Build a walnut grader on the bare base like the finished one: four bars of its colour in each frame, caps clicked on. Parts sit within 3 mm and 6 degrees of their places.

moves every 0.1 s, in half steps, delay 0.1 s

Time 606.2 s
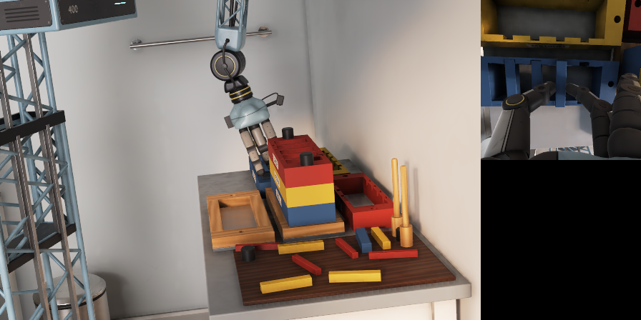C514 R504624728530595497507495400016t500479676i530613667m500518678r470614666e495443718

R500510500
R500512500
R501510497i500505496m500498500r500503497
R500506500t500501500i500502499m500499500r500501499
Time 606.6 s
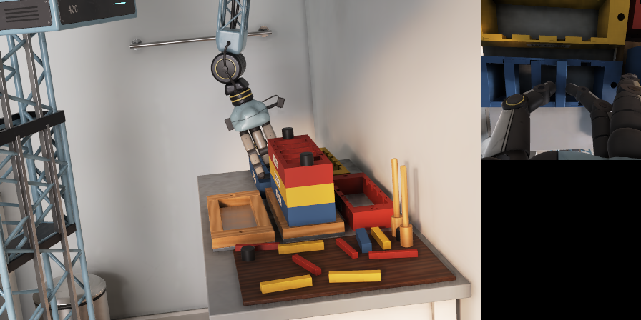C514 R504626728529596497507495400016t500479676i530613667m500518678r470614666e496446718

Rt500499500i500501500m500501500r500501500
hold
Rt500499500
Rt500498500m500501500r500501500
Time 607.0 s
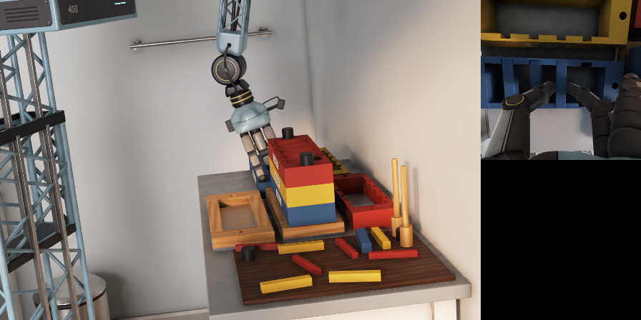C514 R504626729529596497507495400019t500478677i530613666m500520678r470614666e496446718

Rt500497500i500503498m500503500r500502499
Ri500507494r500506495
Rr500507494
Rt500500499i500508493r500507494
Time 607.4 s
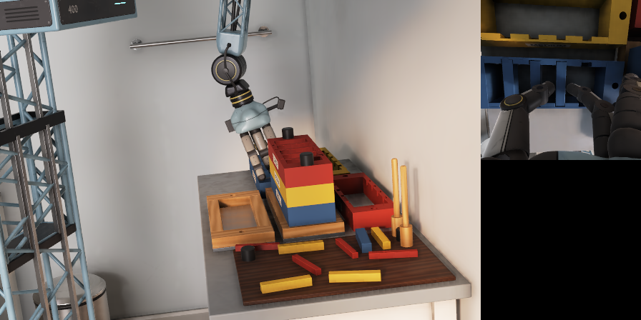C514 R504626729529596497507495400023t500475677i530617664m500522678r470618663e496446718

Ri500506495r500505496
Ri500504496r500503497
Ri500502498
Rr500502498
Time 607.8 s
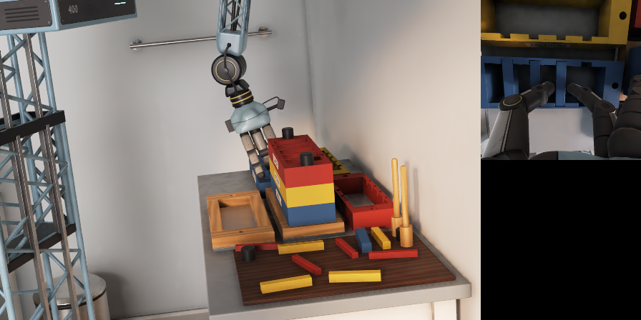C514 R504626729529596497507495400023t500476676i530623658m500523678r470623659e496446718

Ri500501499r500505496
hold
R499490498r500502498
R499474498
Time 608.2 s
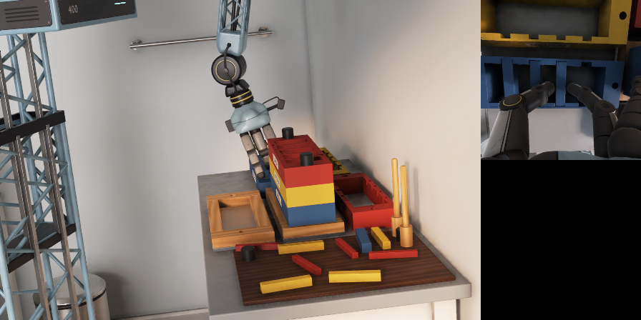C514 R504626729529596497507495400023t500476676i530624657m500523678r470625657e496445718

R495446507
R485420525
R468402544m500499499e438400550
R448398561e419396566
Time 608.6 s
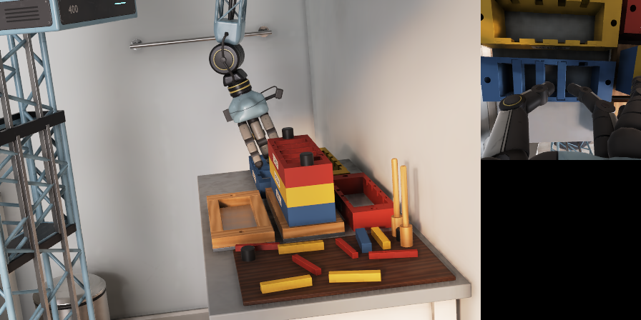C514 R502615731530595498507495400023t500476676i530624657m500523678r470625657e490431721

R433394550e414392556
R427388518e419388522
R432388471498500501500e438388482
R440398432499500503500e458398442
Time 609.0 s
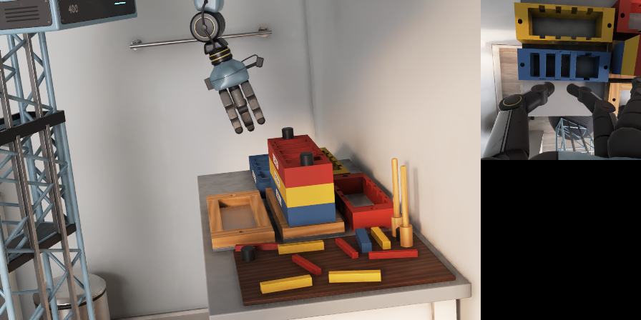C514 R489593738530595498507495400022t500476676i530624657m500521678r470625657e474409726

R457418399499500507500e480412409
R473438377501502515500e494426387
R487452364503502523500
R493460359502502528500
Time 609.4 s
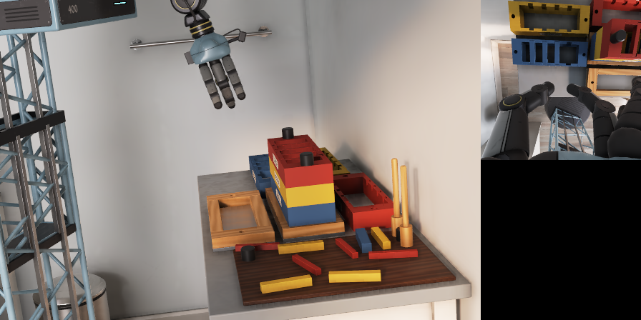C514 R481577718524597498507496400022t500476676i530624657m500521677r470625657e472394705

R498464356502502526500
R503466356501502524500
R510466357501502520500
R515468359501502515500
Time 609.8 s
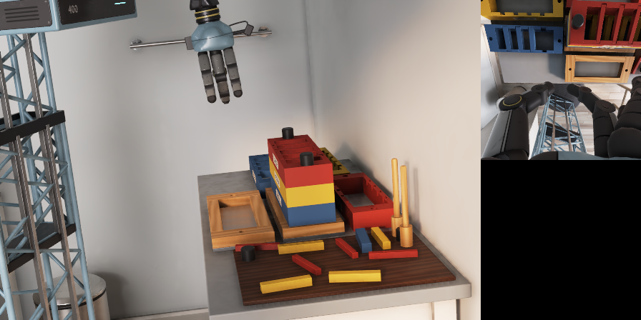C514 R481570690508600499506498400022t500476676i530624657m500521678r470625657e470384682

R520470359501502511500
R524470359499500507500
R530472361
R535472363499500503500
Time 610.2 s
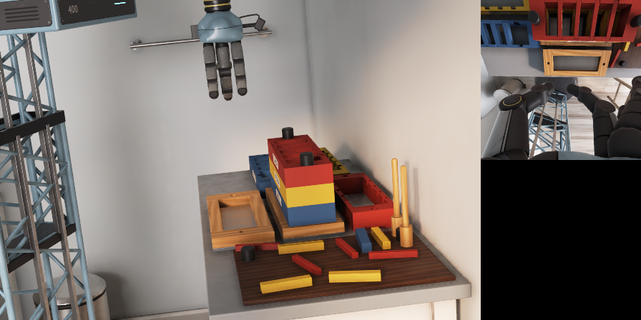C514 R485564662501600500506500400022t500476676i530624657m500521678r470625657e465380665

R538472363
R542472363
R549472367
R555472371
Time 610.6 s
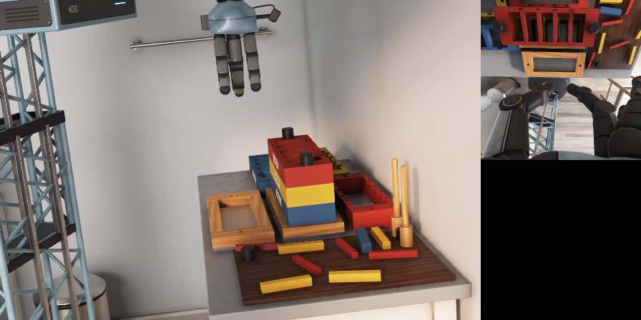C514 R493558635500600500506500400022t500476676i530624657m500521678r470625657e462379651

R561478374e502512445
R566490376
R562524390
R554570409
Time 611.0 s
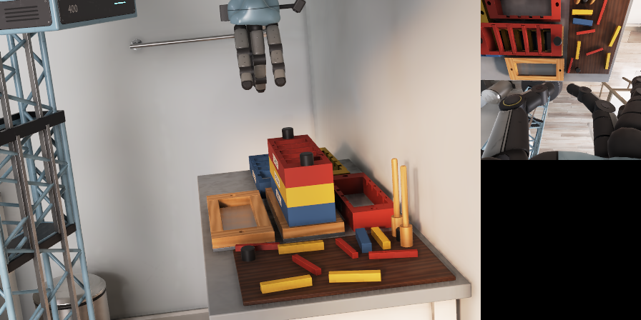C514 R505555610500600500506500400022t500476676i530624657m500521678r470625657e465384640

R538610437
R528632457
R518640473
R512644483
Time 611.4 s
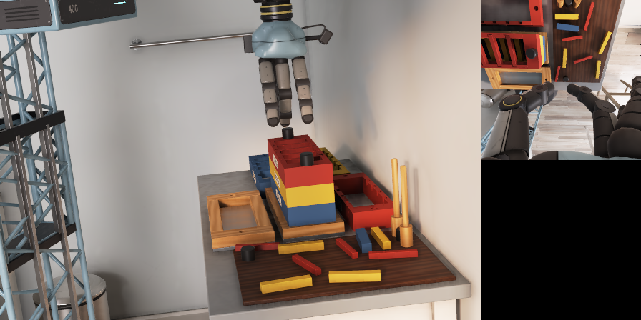C514 R513576598499600500506500400022t500476676i530624657m500522678r470625657e479404626

R506646490
R505646496
R502640499
R501632502
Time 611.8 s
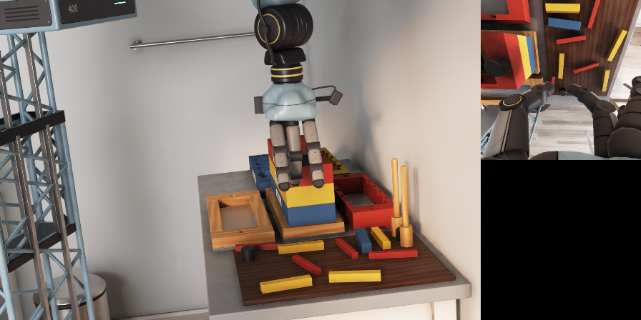C514 R515605595499600500506500400022t500476676i530624657m500522678r470625657e489428617

R499610503
R500580504
R500544504
R500518504
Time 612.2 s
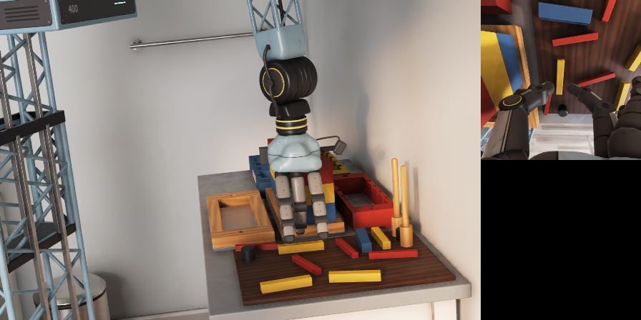C514 R515625595499600500506500400022t500476676i530624657m500522678r470625657e493444613

hold
hold
hold
hold
hold
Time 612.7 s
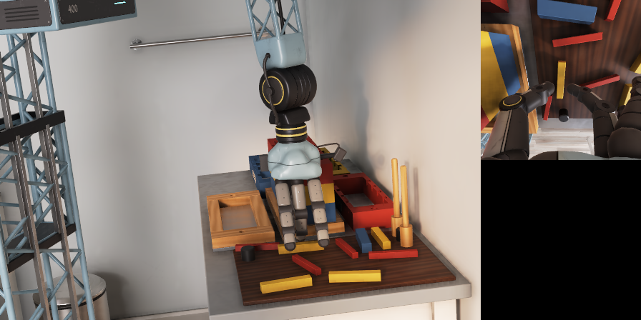C514 R515626595500600499506499400022t500476676i530624657m500522678r470625657e493444613

hold
R500512500
R500526500
R500534500500502500500
R503530501
R503518501
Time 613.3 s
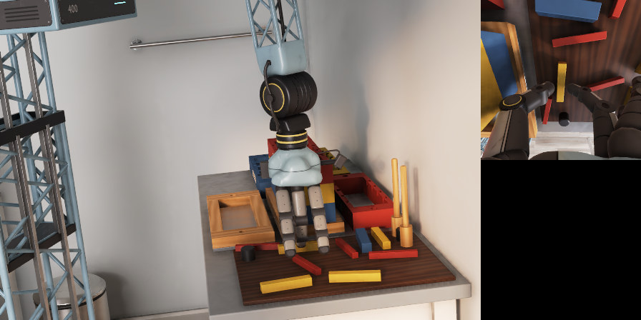C514 R515631595500600499505499400022t500476676i530624657m500522678r470625657e494449613

hold
hold
Rt500501500
Rt500505500m500496500
hold
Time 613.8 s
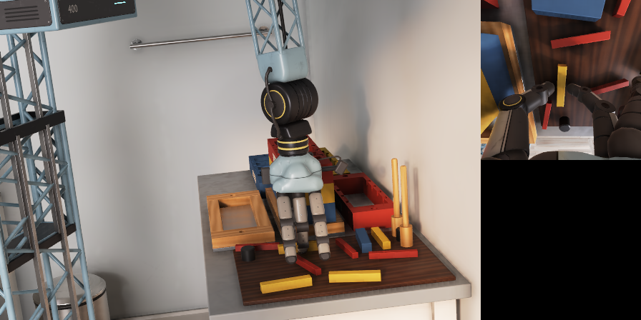C514 R515632595500600499505499400021t500477676i530624657m500521678r470625657e494450613

Rt500505500
Rt500505500m500496500
Rt500505500
Rt500501499i500499501m500498499r500499501
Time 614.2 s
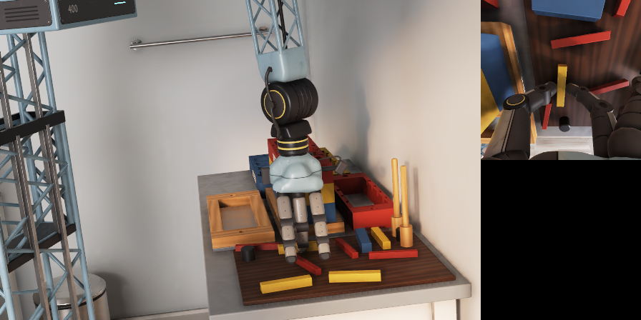C514 R515632595500600499505499400013t500482676i530624657m500518678r470625657e494450613

Ri500497503m500498499r500495504
Ri500496504r500494505
Rt500502499i500494505m500496499r500494505
Ri500494505r500495504
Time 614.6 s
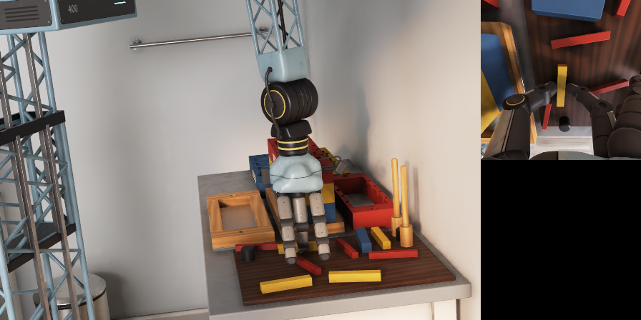C514 R515632595500600499505499400013t500481675i530621661m500518678r470619662e494450613

hold
Ri500496503m500497499r500497502
hold
hold
R500496500
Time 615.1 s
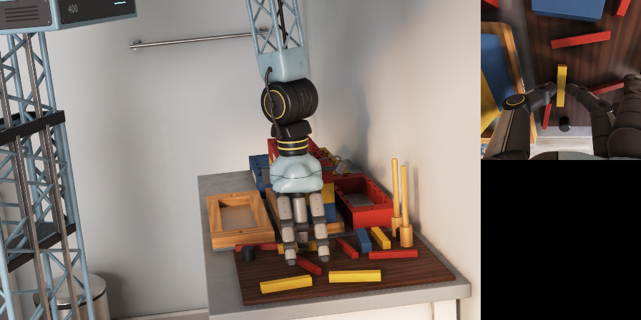C514 R515632595500600499505499400013t500481675i530615665m500517678r470615665e494450613

R500486500
R500470500
R498442501
R498410501
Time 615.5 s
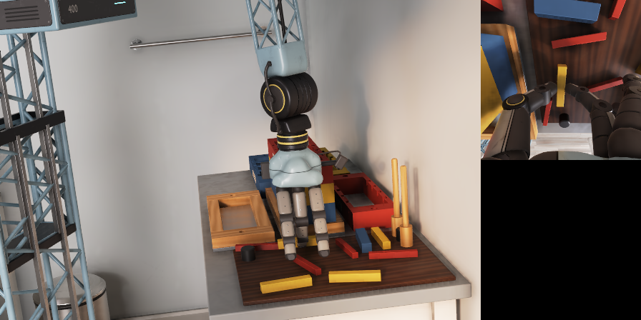C514 R515627595500600499505499400013t500481675i530615665m500517678r470615665e493445613

R501380502
R500366504
R501358506
R500356509
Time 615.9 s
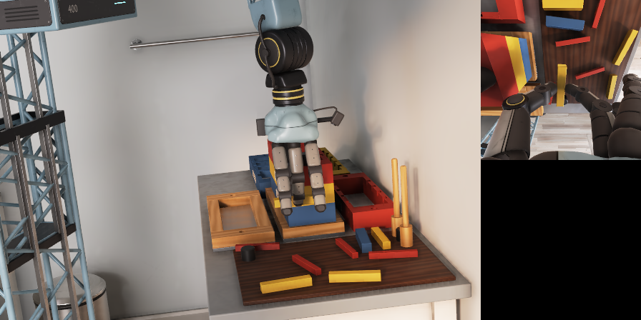C514 R515601596501600499505499400013t500481675i530615665m500517678r470615665e487422620

R503356514
R502358523
R504362536e447394568
R507368550
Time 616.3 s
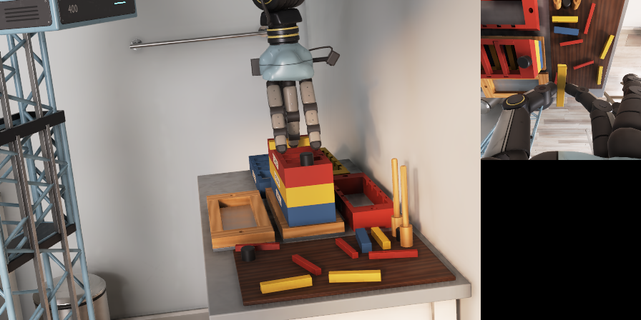C514 R515573601501600499505499400013t500481675i530615665m500517678r470615665e477399632

R509392573
R515428604
R520474626501496502500
R519512635499488503500
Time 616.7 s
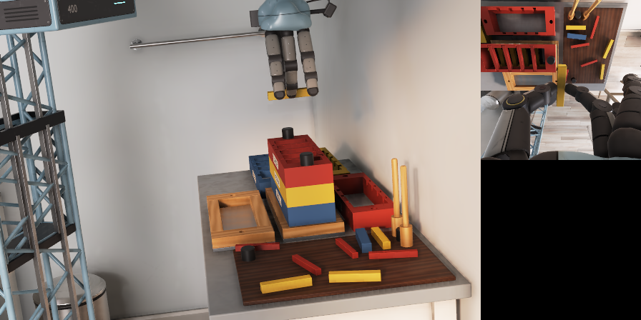C514 R518557619501600499505499400013t500481675i530615665m500517678r470615665e470386649

R519536635498476501500
R518544636498462501500
R518542636500450500500
R517540630499440498500
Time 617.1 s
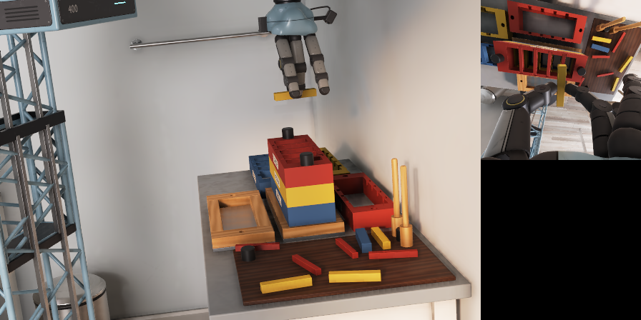C514 R521565646500600498529498404013t500481675i530615665m500517678r470615665e476390664

R517536621499434498500
R514534611497432499500
R514530602498432496500
R511530595498430496500
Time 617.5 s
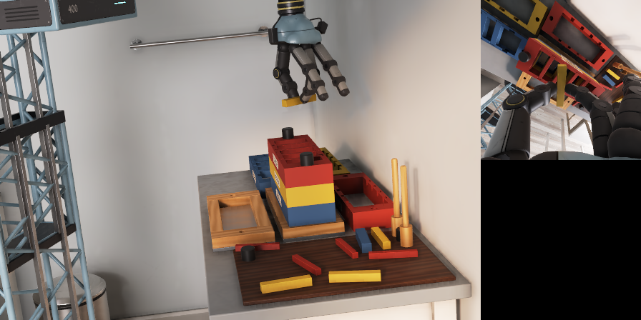C514 R524572669502600497569496428013t500481675i530615665m500517678r470615665e481395676

R512528588498430496500
R512526588499432498500
R512526588501432497500
R511526586500432496500
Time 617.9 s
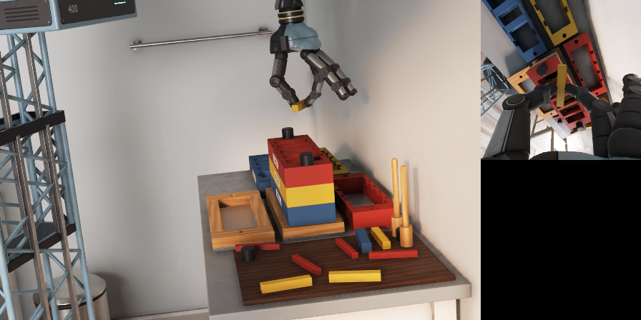C514 R527578687505600498595494468013t500481675i530615665m500517678r470615665e483400684

R509526582500432496500
R510526584500432496500
R512526583501432497500
R512526583501432497500
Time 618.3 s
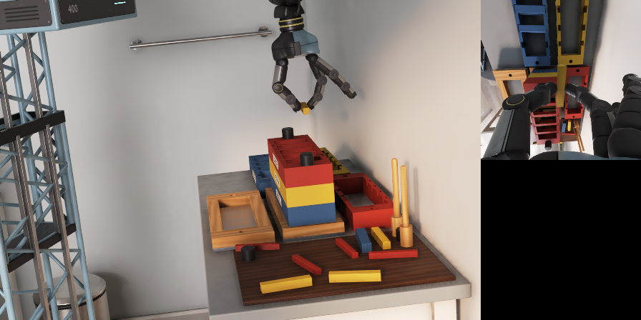C514 R529583705508600501598492516013t500481675i530615665m500517678r470615665e486405691

R511524581503432496500
R511526581503432496500
R511526581503432496500
R513526581503432496500
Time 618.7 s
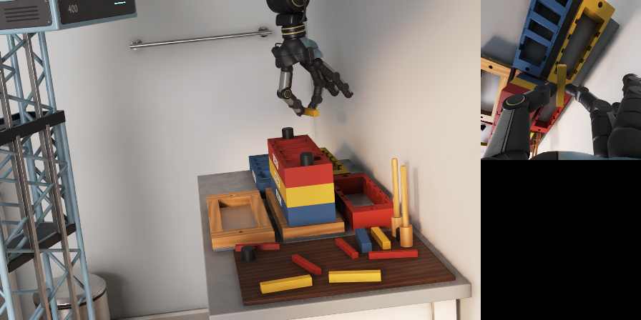C514 R531588721508599506580490559013t500481675i530615665m500517678r470615665e490412694

R512524579504432498500
R511524577504432498500
R514526578505432497500e533554473
R513532581505430497500e537564471
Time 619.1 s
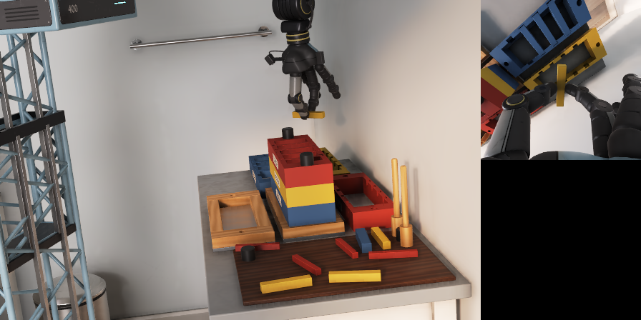C514 R533594737506599511543488589013t500481675i530615665m500517678r470615665e495421691

R512548579504432500500e541584475
R511570577504434500500e543604483
R509592564504444500500e541620493
R508606547504460498500e534620506
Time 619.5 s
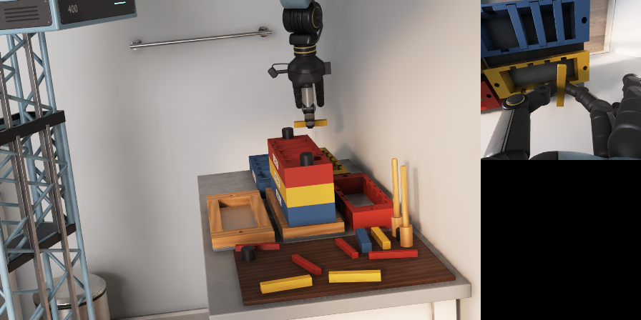C514 R535607753499599514500486599013t500481675i530615665m500517678r470615665e504441688

R503598525504478498500
R500574509502490499500
R500544500
hold
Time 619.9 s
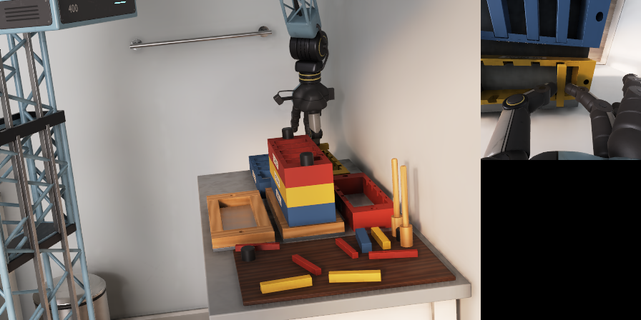C514 R535622756498599515489485598013t500481675i530615665m500517678r470615665e507457689

hold
hold
hold
R500500500
hold
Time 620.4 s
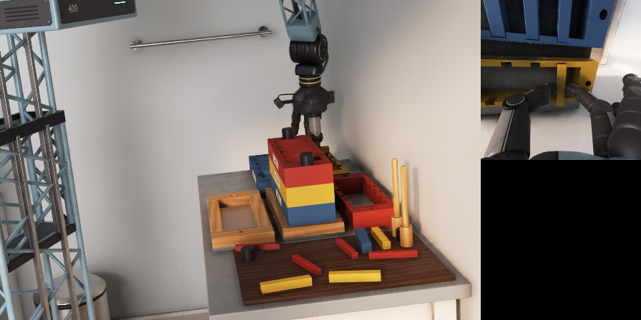C514 R535623756498599515489485598013t500481675i530615665m500517678r470615665e507457690

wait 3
R500504500499500498500
R501508502
R498506501
R499502498
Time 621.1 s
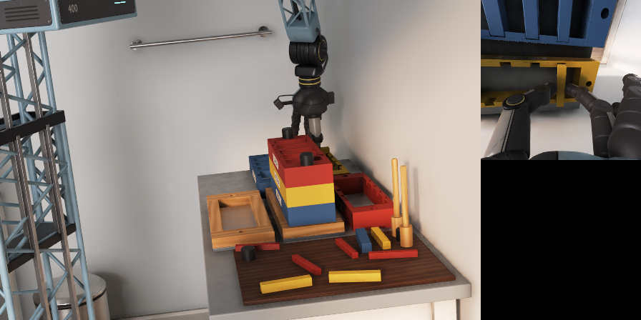C514 R535624756499599515489485598013t500481675i530615665m500517678r470615665e507457691

R499500498496500497500
R500502500494500496500
R498504505488500497500
R498504505486500498500
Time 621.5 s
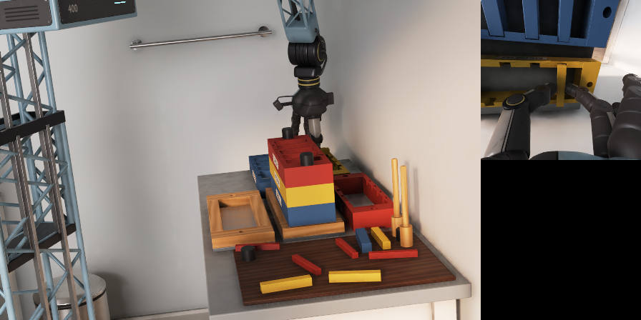C514 R535624756500599512489488599013t500481675i530615665m500517678r470615665e506456697

hold
R501502502496500500500
R500506500
R500512500
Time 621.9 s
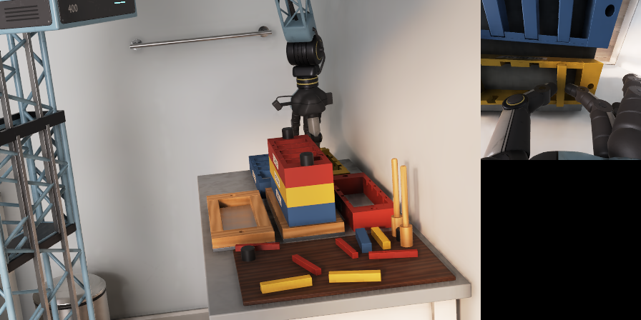C514 R535625757501600506489494599013t500481675i530615665m500517678r470615665e505457701

R498514501
R500514500t500502500
R500508500t500501500m500499500
Rt500499500m500501500
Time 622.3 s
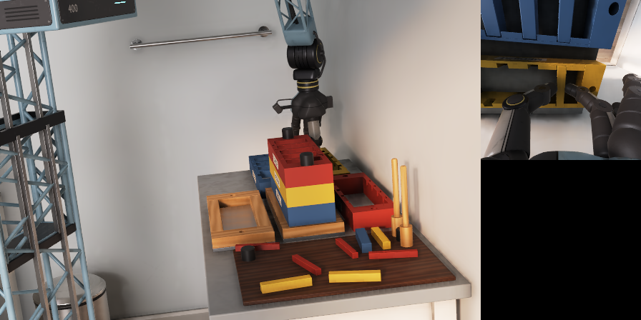C514 R535628757501600506489494599013t500481676i530615665m500517678r470615665e505459701

hold
Rt500499500m500501500
Rt500499500m500502500
hold
Rm500501500
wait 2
R499484498t500499500i500504497r500504497
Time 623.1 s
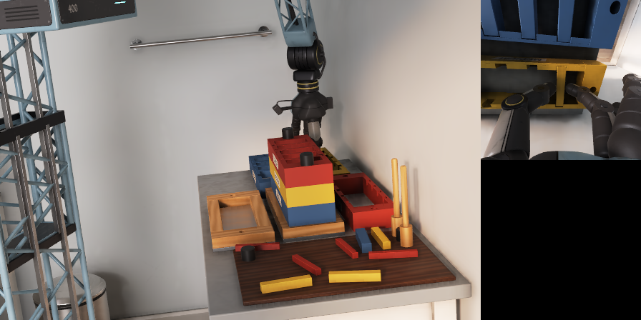C514 R535628757501600506489494599017t500479676i530615665m500520678r470615665e505459702

R500464496i500507495m500501500r500507495
R506442477t500499500i500508494r500508494
R508434449t500498500i500505495m500502500r500505496
R519444411t500498500r500502498
